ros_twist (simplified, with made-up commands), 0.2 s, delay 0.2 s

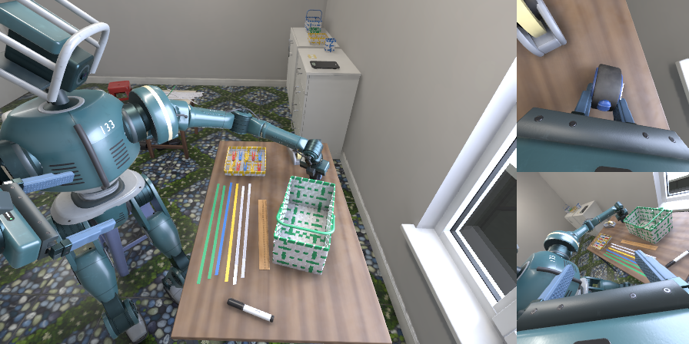R 383 -67 440, -27 89 -36, 92 13 -38, 110. L 344 729 28, -11 43 -90, 97 23 -1, 32. Camera 821 -81 770, -56 54 -63, 69 72 1

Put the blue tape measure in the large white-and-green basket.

right_twist: {linear: {x: 0.000, y: 0.000, z: 0.000}, angular: {x: 0.00, y: 0.00, z: 0.00}}
right_gripper: {position: 0.110}
left_twist: {linear: {x: 0.058, y: -0.095, z: 0.193}, angular: {x: 0.00, y: -0.01, z: 0.04}}
left_gripper: {position: 0.000}
